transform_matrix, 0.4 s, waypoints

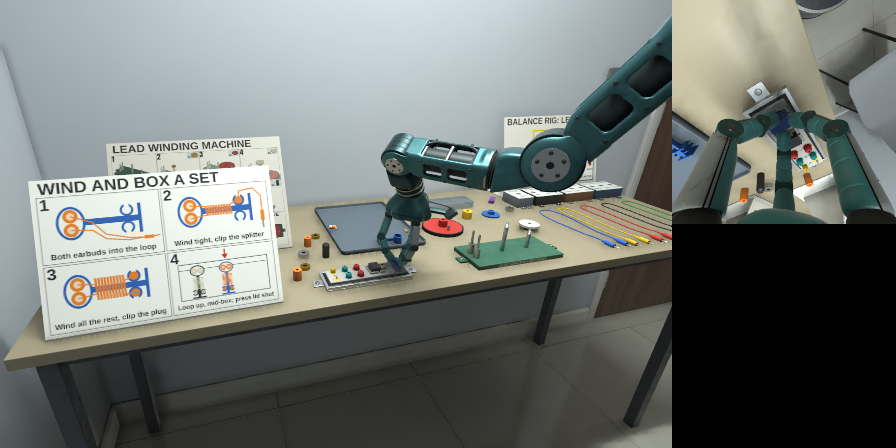R 454 245 49, -7 17 -98, -44 88 18, 15, tips 0 -16 153, 13 8 152, -14 8 153. Base. Camera -222 657 468, 86 -33 -40, -35 -94 1
matrix: -0.893 -0.444 -0.073 0.454 -0.450 0.877 0.167 0.245 -0.010 0.181 -0.983 0.049; gripper: 0.015; thumb: 0.000 -0.016 0.153; index: 0.013 0.008 0.152; middle: -0.014 0.008 0.153
base: 0.000 0.000 0.000

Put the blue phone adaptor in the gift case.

matrix: -0.885 -0.459 -0.075 0.455 -0.465 0.869 0.166 0.246 -0.011 0.181 -0.983 0.047; gripper: 0.000; thumb: 0.000 -0.011 0.152; index: 0.011 0.006 0.151; middle: -0.009 0.004 0.151
